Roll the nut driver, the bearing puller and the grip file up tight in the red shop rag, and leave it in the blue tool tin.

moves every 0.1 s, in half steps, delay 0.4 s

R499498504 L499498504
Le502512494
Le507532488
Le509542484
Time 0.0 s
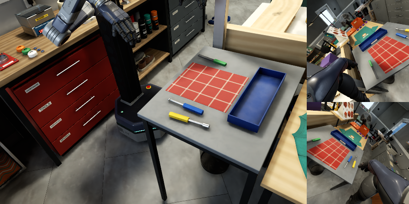C542 R459598458500600500579500439096t515488623i521606624m504606625r487607622l472604602e380597485 L533603530500600500421500561096t515512623i521394624m504394625r487393622l472396602e551565615

L501500503
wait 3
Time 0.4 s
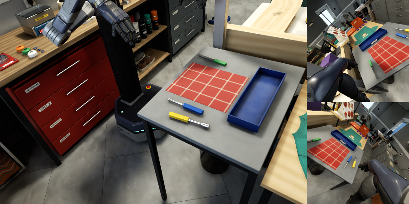C542 R459598458500600500579500439096t515488623i521606624m504606625r487607622l472604602e380597485 L533603530500600500421500561096t515512623i521394624m504394625r487393622l472396602e552570612

B503492508
R501498503 B509479523
B515467537
B519461543
B518462541
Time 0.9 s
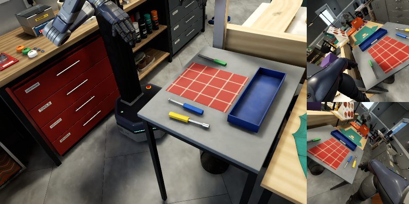C542 R460598458500600500580500440096t515488623i521606624m504606625r487607622l472604602e381597484 L534603530500600500420500560096t515512623i521394624m504394625r487393622l472396602e551571612

B513471532
B507485517
B503494505
B502493500
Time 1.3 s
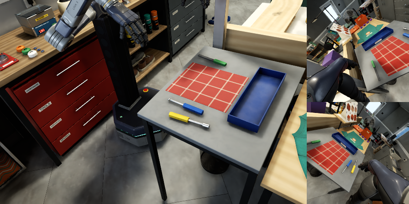C542 R475599443500600501587500450096t515488623i521606624m504606625r487607622l472604602e393597461 L539604524500600501413500550096t515512623i521394624m504394625r487393622l472396602e546571609

B505484499
B508475499
B511467500
B514460500
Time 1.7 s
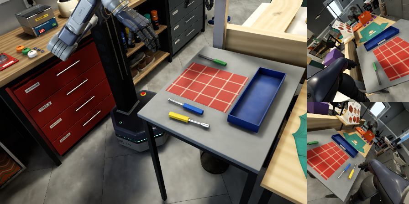C542 R479598441500600500588500453096t515488623i521606624m504606625r487607622l472604602e396597454 L540603524500600500412500547096t515512623i521394624m504394625r487393622l472396602e545571608

B516454500
B517449500
B518445500
B519442500
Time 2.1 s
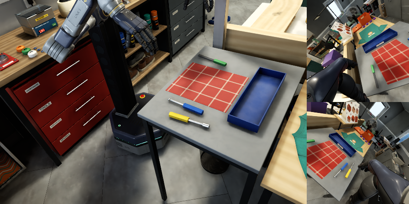C542 R476599425500600500588500453096t515488623i521606624m504606625r487607622l472604602e393597440 L537604508500600500412500547096t515512623i521394624m504394625r487393622l472396602e542571592

B520440500
B521438499
B521438499
B521439500
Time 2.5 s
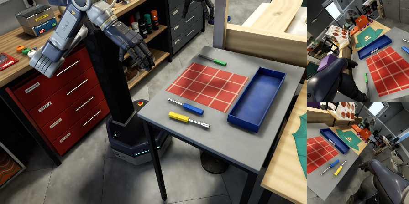C542 R471598400500600500588500453096t515488623i521606624m504606625r487607622l472604602e389597415 L533603483500600500412500547096t515512623i521394624m504394625r487393622l472396602e538571567

B520441500
B519444500
B517448500
B516453500
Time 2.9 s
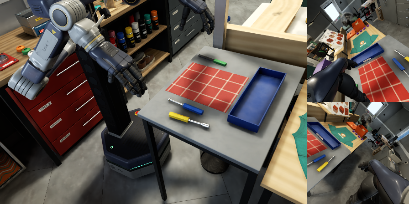C542 R467599374500600500588500453096t515488623i521606624m504606625r487607622l472604602e384597386 L528603457500600500412500547096t515512623i521394624m504394625r487393622l472396602e533571538

B514459500
B511465500
B509472500
B507480500
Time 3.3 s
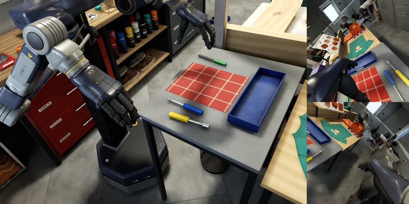C542 R462599346500600500588500453096t515488623i521606624m504606625r487607622l472604602e380597361 L523603429500600500412500547096t515512623i521394624m504394625r487393622l472396602e529571514

B504488500
hold
hold
hold
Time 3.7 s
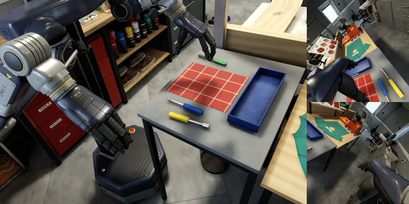C542 R460599334500600501588500453096t515488623i521606624m504606625r487607622l472604602e377597348 L521603417500600500412500547096t515512623i521394624m504394625r487393622l472396602e527571501

hold
hold
hold
hold
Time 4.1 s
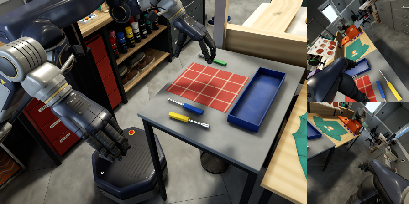C542 R460598332500600500588500453096t515488623i521606624m504606625r487607622l472604602e377597347 L521603415500600500412500547096t515512623i521394624m504394625r487393622l472396602e526571500

hold
R500498506t500501500i500499500m500499500r500499500 L500500506t500499500i500501500m500501500r500501500
R507504516500494500500t500509501i500491501m500491500r500491500l500493504 L505506515500496500500t500491501i500509501m500509500r500509500l500507504
R515514528500488500500t500512501i500487501m500488500r500488500l500491505 L510514528500490500500t500488501i500513501m500512500r500512500l500509505
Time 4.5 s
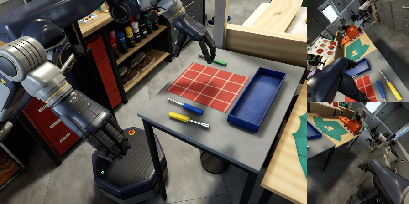C542 R459599332500600500588500453096t515488623i521606624m504606625r487607622l472604602e377597347 L521603415500600500412500547096t515512623i521394624m504394625r487393622l472396602e526571499

R527524545500478500500t500515501i500486501m500488500r500488500l501491504 L521524549500482500500t500485501i500514501m500512500r500512500l501509504
R539534563500470500500t500513500i500488500m500488500r500488500l501490504 L530534570500474500500t500487500i500512500m500512500r500512500l501510504
R546538574500466500500t500512500i500489500m500488500r500488500l500492502e527528496 L534540581500470500500t500488500i500511500m500512500r500512500l500508502e504518560
R546540579500462500500t500513500i500489500m500488500r500488500l500487502e532526496 L536542583500470500500t500487500i500511500m500512500r500512500l500513502e501516563
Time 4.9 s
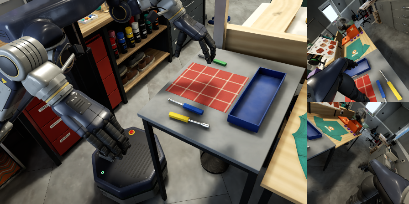C542 R461600335500600500590500457086t515496624i521596625m504598625r488598622l472599605e378599347 L522605418500600500410500544086t515504624i521404625m504402625r488401622l472401605e527572501

R544542578500462500500t500512500i500489500m500488500r500488500l500487500e536528495 L534542583500470500500t500488500i500512500m500512500r500512500l500512500e499514566
R545542576501462498500t500502500i500499500m500499500r500494500l500494500e542528497 L534544581500468500500t500490500i500510500m500512500r500511500l500511500e490496567
R547542575501464498500t501511498i500494499m500497499r500494500l500496500e546526497 L534544581500468500500t500498500m500505500r500505500l500503500e488494566
R547542575500464500500t500502500i500497500m500495500r500497500l500498500e550524499 L534542583500470500500t500498500m500504500r500504500l500503500e485508563
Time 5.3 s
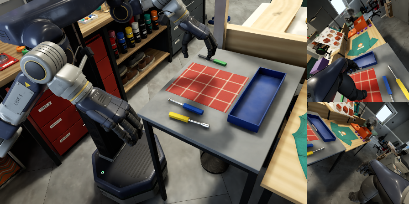C542 R471609350499600500598501481055t515512624i521581626m504583625r488583622l472585609e384605346 L530614434500600500403500524055t515488624i521419626m504417625r488417622l472415609e528576514

R545542576500462500500t500502500m500495500e552524499 L536542583500470500500i500502500m500501500l500502500e487520559
R545542576501462498500t500500501i500499500m500500501e553524502 L536542581502470501500t500491498i500505499m500503499e487522553
R547542577501464498500t501512498i500493499m500498499e557520503 L534542581502470501500t500498500i500501500m500501500e483522553
R546542574500464500500t500499500i500499500m500499500 L534542581501468498500i500498500e480520550
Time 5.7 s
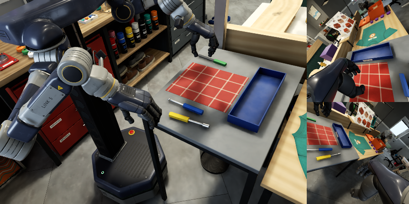C542 R480617364500600500600500506041t516521624i521575625m504578625r488575622l472578609e394610345 L537622450500600499400500503038t515480625i521428626m504427625r488426622l472423609e525577530

R546542574500464500500i500502500 L534542581501468498500e479520548
R545542576501462498500t499493501 L534542581500470500500e476526549
R545542576501462498500 L534542581500470500500e475526546
R546542574501464498500 L534544581500468500500e475522540
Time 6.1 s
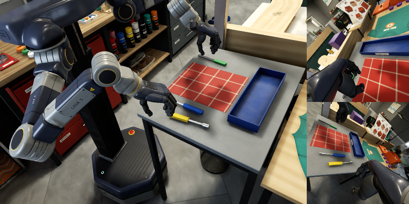C542 R492628383499600500592501538030t516527623i521570625m504574625r488574622l473576609e407614346 L546633470500600500403500476032t515477624i521430625m504429625r488428622l472426609e521582542

R546542574499464497500 L533544578501470498500e478522532
R546542574501464498500 L531542573501472498500e481518527
R544542572500464500500 L523544556500478500500
R540542568500466500500 L516542536500486500500
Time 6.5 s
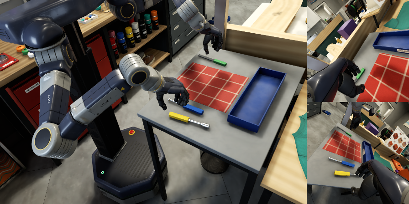C542 R501637398499600500580500560038t515520624i521573625m504574625r488574622l473576609e421617349 L553642486500600499410499456034t515477624i521428625m504429625r488428622l472426609e515587553

R529544551501474498500 L506534517501492498500
R519544533501484498500 L498522506
R507534516501492498500 L496510499
R499522504
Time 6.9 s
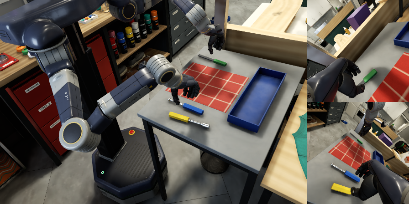C542 R513648416499600500557501582038t515520624i521574625m504574625r488574622l473576609e437620356 L560654501500600499421499439034t515477624i521428625m504429625r488428622l472426609e511592558

R498512499
hold
R498498499
hold
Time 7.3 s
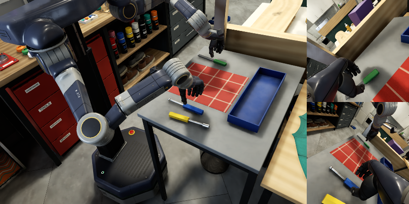C542 R516656421500600500550500586038t515520624i521574625m504574625r488574622l473576609e440623360 L560657501500600499421500438034t515477624i521428625m504429625r488428622l472426609e511594558

hold
hold
R496498499 L496496499
R494496498
L496496500
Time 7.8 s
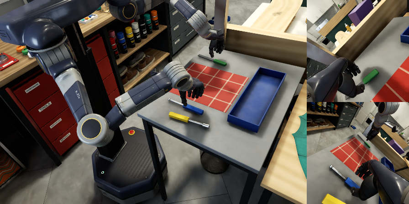C542 R516656421500600500550500586038t515520624i521574625m504574625r488574622l473576609e440623360 L560657501500600500421500438034t515477624i521428625m504429625r488428622l472426609e511594558

hold
hold
hold
R498502499
R501506498
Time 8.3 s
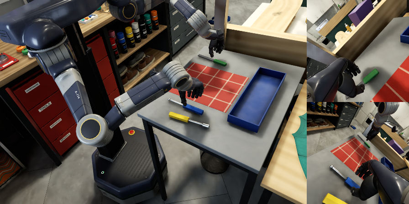C542 R516656420500600500550500586038t515520624i521574625m504574625r488574622l473576609e440623360 L560656501500600500421500438034t515477624i521428625m504429625r488428622l472426609e511594558

R501510498e500496500
R501510498
R501508496
R501510498
R501510498
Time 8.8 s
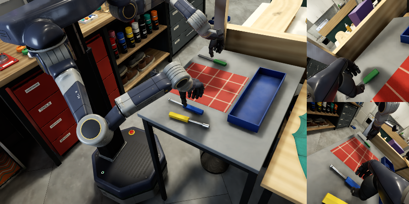C542 R516658420500600500550500586038t515520624i521574625m504574625r488574622l473576609e440623360 L560656501500600500421500438034t515477624i521428625m504429625r488428622l472426609e511593558

R501510498
R498510499
R497510501
R498510499
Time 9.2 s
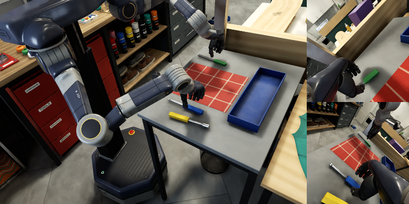C542 R517660420500600500550500586038t515520624i521574625m504574625r488574622l473576609e440624360 L560657501500600500421500438034t515477624i521428625m504429625r488428622l472426609e511593558

R498510499
R496510499
R496510499
R498510499
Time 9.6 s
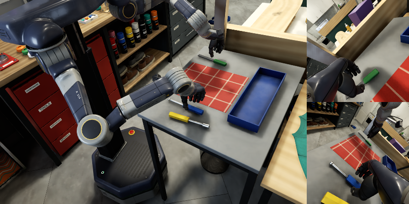C542 R517662420500600500550500586038t515520624i521574625m504574625r488574622l473576609e439625361 L560656501500600500421500438034t515477624i521428625m504429625r488428622l472426609e511593558

R498508499
R497506501
R498504499
R498504499
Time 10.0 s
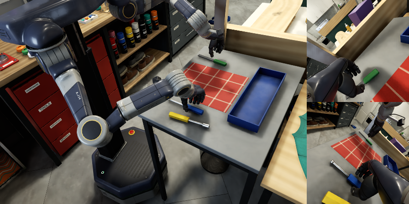C542 R517665420500600500550500586038t515520624i521574625m504574625r488574622l473576609e439626362 L560656501500600500421500438034t515477624i521428625m504429625r488428622l472426609e511593558

R497504501
R496506500
R496506499
R498504499
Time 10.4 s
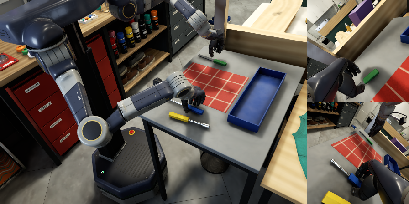C542 R517666420500600500550500586038t515520624i521574625m504574625r488574622l473576609e439627362 L560656501500600500421500438034t515477624i521428625m504429625r488428622l472426609e511593558

R498504499
R497506501
R498498499
Rt500501500
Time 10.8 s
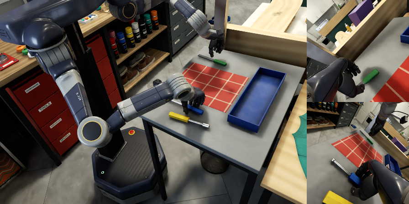C542 R517668420500600500550500586039t515520624i521573625m504573625r488574622l473576609e438628362 L560656501500600500421500438034t515477624i521428625m504429625r488428622l472426609e511593558

R498500499
hold
hold
hold
R497496501t500504500i500497500m500496500r500495500l500496500
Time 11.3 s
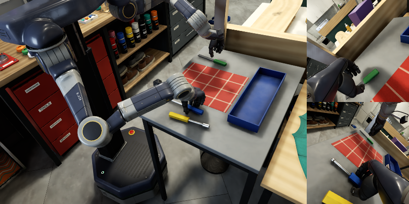C542 R517668420500600500550500586038t515520624i521573625m504574625r488574622l473576609e438628362 L560657501500600500421500438034t515477624i521428625m504429625r488428622l472426609e511593558

R497494501t500505500i500496500m500495500l500495500
Rt500505500i500496500m500495500r500495500l500495500
R498496499t500504500i500496500m500495500r500495500l500495500
Rt500504500i500496500m500495500r500495500l500495500
Rt500504500i500496500m500495500r500495500l500495500
Rt500504500i500496500m500495500r500495500l500495500
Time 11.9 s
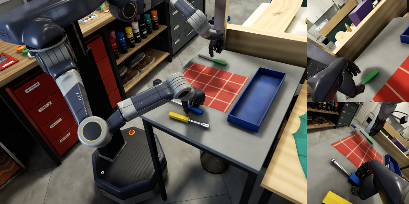C542 R517667420500600500550500586031t515524624i521570625m504570625r488570622l472572609e438628362 L560657501500600500421500438034t515477624i521428625m504429625r488428622l472426609e511593558

Rt500504500i500496500m500495500r500495500l500495500
Rt500505499i500498500m500499500
Rt501516495i500494498m500497498
Rt502526490i500489496m500494497
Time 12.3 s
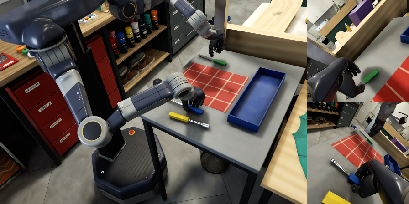C542 R517667420500600500550500586021t515529625i521566625m504563626r488563622l472565609e439627362 L560656501500600500421500438034t515477624i521428625m504429625r488428622l472426609e511593558

Rt502527489i499486495m500492496r500495498
Rt502526490i499484495m500490496l500498500
Rm501490496
hold
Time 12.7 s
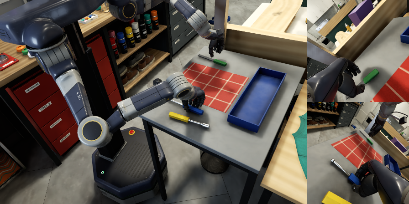C542 R517667420500600500550500586018t516531624i521565625m504563626r488560622l472562609e439627362 L560656501500600500421500438034t515477624i521428625m504429625r488428622l472426609e511593558

R496488500
R497476501500502500500
R502462505500510500500
R506454511500518500500
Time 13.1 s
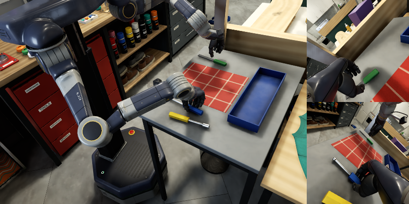C542 R517667420500600500550500586017t516532624i520565625m504562625r487559621l472560609e439627362 L560656501500600500421500438034t515477624i521428625m504429625r488428622l472426609e511593558

R515456521500530500500
R522464530500544500500t500526490m500492497r501497499
R524476536501552498500e527484509
R526488536501554498500
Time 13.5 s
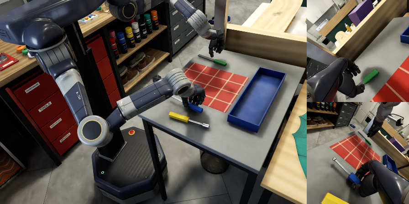C542 R518661421500600500555500584017t517532624i521565625m504562625r487559621l472560609e440625361 L560656501500600500421500438034t515477624i521428625m504429625r488428622l472426609e511593558

R526496536500554500500
R526502538500554500500
R527504539501554498500
R526504536501556498500
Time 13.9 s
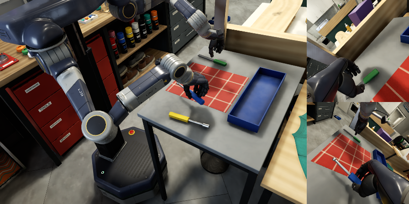C542 R523654427500600500580500560017t516532624i521565625m504562625r488559621l472560609e446622363 L560657501500600500421500438034t515477624i521428625m504429625r488428622l472426609e511593558

R526504536500556500500
R526506536500554500500t499526490e551488561
R526504536498554499500
R526504536499554497500
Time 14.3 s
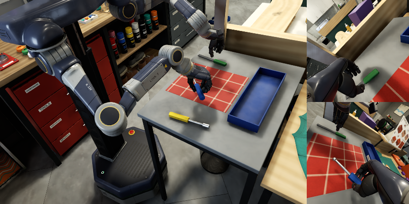C542 R531655437500600500598500517017t516532624i521565625m504562625r488559621l472560609e456622373 L560657501500600500421500438034t515477624i521428625m504429625r488428622l472426609e511593558

R524506536501552498500
R521510532500546500500
R514516523500534500500
R508524512501520498500
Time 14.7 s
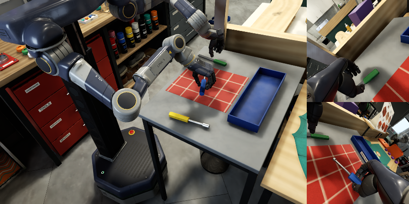C542 R537656444500600500598500481017t516532624i521565625m504562625r488559622l472560609e466620388 L560656501500600500421500438034t515477624i521428625m504429625r488428622l472426609e511593558

R501530503e503504514
R498530499500502500500
R496522499
R496514500
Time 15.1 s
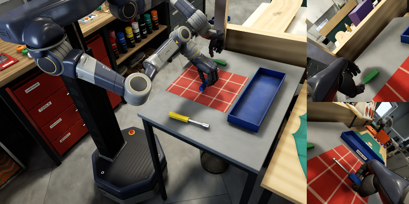C542 R542661451500600500587500451017t516532624i521565625m504562625r488559622l472560609e471619401 L560657501500600500421500438034t515477624i521428625m504429625r488428622l472426609e511593558

R498506499
hold
hold
Rt499520493i500488496m500493497r500498499 L501504498
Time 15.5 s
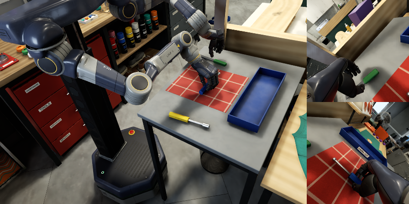C542 R541666451500600500587500450017t516532624i521565625m504562625r488559622l472560609e470621401 L560656501500600500421500438034t515477624i521428625m504429625r488428622l472426609e511593558

Rt499507498i500496499m500498499r500499500 L503512499
Rt500499500i500501500m500501500r500501500l500501500 L503522499
R498498499t500498500i500502500m500502500r500502500l500503500 L501530498
R501494498t500497500i500503500m500503500r500503500l500504500 L501532498
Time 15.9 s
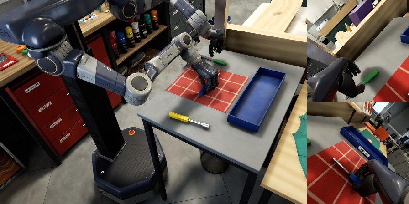C542 R542666451500600500587500450017t516531624i521565625m504562625r488560622l472560609e470621401 L561657501500600500421500438034t515477624i521428625m504429625r488428622l472426609e511594557

R501486496t500497500i500504500m500504500r500504500l500504500 L498528499
R498472495i500503500 L496520499
R494460493500494500500t500498500i500499500r500505500l500507500 L497512501
R484456485500482500500i500498500r500504500 L497506501
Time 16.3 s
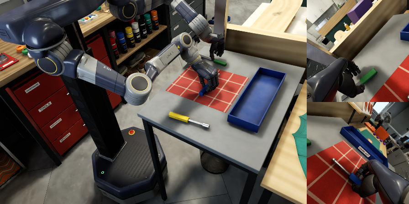C542 R542666451500600500587500450024t516528624i521568625m504565626r487562622l472563609e470621401 L561664501500600500421500438034t515477624i521428625m504429625r488428622l472426609e511597557

R474458472500470500500
R464466460500458500500t499500500e471500422
R458476453500450500500e458504412 Le503494497
R457486451500446500500e446512414
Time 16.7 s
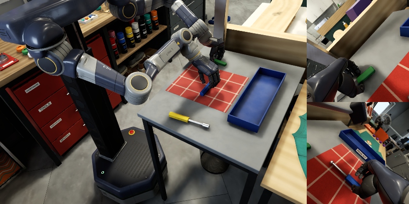C542 R540657448500600500591500459027t516526624i521568625m504568626r487568622l472570609e470619397 L561667501500600500421500438034t515477624i521428625m504429625r488428622l472426609e511599556

R457496451500444500500e439514422
R457502451500444500500e434514428 L498498499
R458504449500446500500e435510437
R458506449499446502500
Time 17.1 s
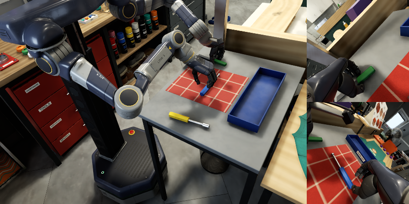C542 R533653439501600500600499491027t515526624i521568625m504568626r487568622l472570609e461620379 L561667501500600500421500438034t515477624i521428625m504429625r488428622l472426609e511599556

R460506449499444502500
R460504449500444500500
R461504448500444500500
R461504448500444500500
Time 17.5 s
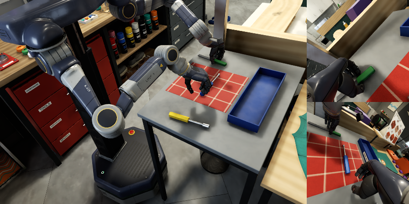C542 R524654428500600500594500533027t515526624i521568625m504568626r487568622l472570609e446623364 L561667501500600500421500438034t515477624i521428625m504429625r488428622l472426609e511599556

R460506449500446500500
R461506452499448502500
R464504455499450502500
R473502465500462500500e492490493
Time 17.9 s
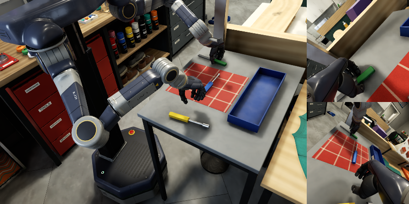C542 R516655417501600500572500569027t515526624i521568625m504568626r487568622l472570609e435624357 L561667501500600500421500438034t515477624i521428625m504429625r488428622l472426609e511599556

R481502477500476500500
R489500489499488502500
hold
hold
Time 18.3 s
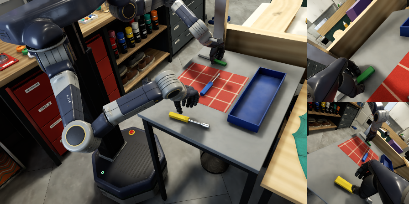C542 R508656407501600500542499591027t515526624i521568625m504568626r487568622l472570609e430623355 L561667501500600500421500438034t515477624i521428625m504429625r488428622l472426609e511599556

hold
hold
R497500501
R497502501
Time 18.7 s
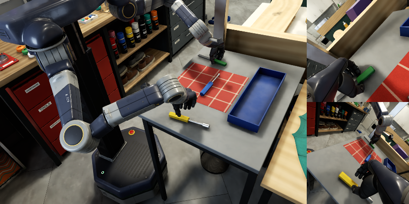C542 R507656406500600500539500592027t515526624i521568625m504568626r487568622l472570609e430623355 L561667501500600500421500438034t515477624i521428625m504429625r488428622l472426609e511599556

hold
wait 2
Lt500495500i500505500m500505500r500505500l500505500
hold
Lt500495500i500505500m500505500r500505500l500505500
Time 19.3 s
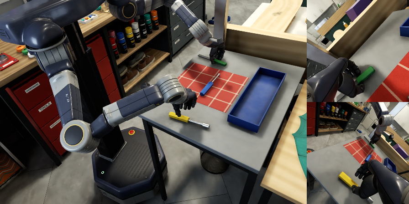C542 R507657406500600500539500592027t515526624i521568625m504568626r487568622l472570609e430623355 L561667501500600500421500438033t515477624i521429625m504429625r488428622l472426609e511599556

Lt500495500i500505500m500505500r500505500l500505500
Lt500496500i500505500m500505500r500505500l500505500
Lt500496500i500505500m500505500r500505500l500506500
Lt500501500i500501500m500505500r500505500l500506500
Lt500499500i500502500m500501500r500506500l500506500
